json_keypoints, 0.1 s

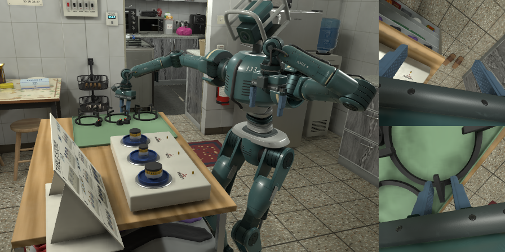R 333 -655 33, 12 6 -99, 43 -90 0, 30. L 289 284 297, 0 0 -100, 1 100 0, 110. Base. Camera 1191 970 632, -60 -72 -35, -78 62 4
{"right": {"points": [318.9, -662.2, 151.9, 321.9, -632.5, 33.0, 343.5, -677.5, 32.8]}, "left": {"points": [289.1, 283.7, 417.5, 289.7, 349.3, 297.8, 288.8, 219.3, 297.2]}, "base": [0.0, 0.0, 0.000]}

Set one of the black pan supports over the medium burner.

{"right": {"points": [319.0, -662.3, 151.8, 328.5, -646.0, 32.8, 337.2, -664.0, 32.8]}, "base": [0.0, 0.1, 0.000]}
